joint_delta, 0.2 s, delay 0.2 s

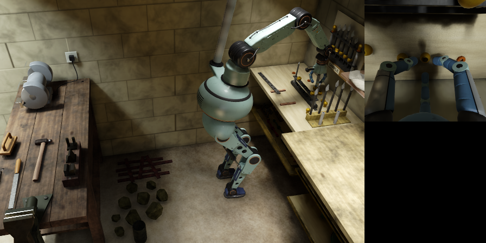R joints -11 50 79 -1 37 -49, 572 118 757, 7 3 -100, 50 87 6, 37, tips 0 -27 147, 23 13 147, -23 13 146. Torso joints 242. Base. Camera -709 -1613 1963, 16 77 -62, 98 -20 0

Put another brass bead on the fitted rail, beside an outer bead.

R500545472502488503499t500500499i500500500m500500500
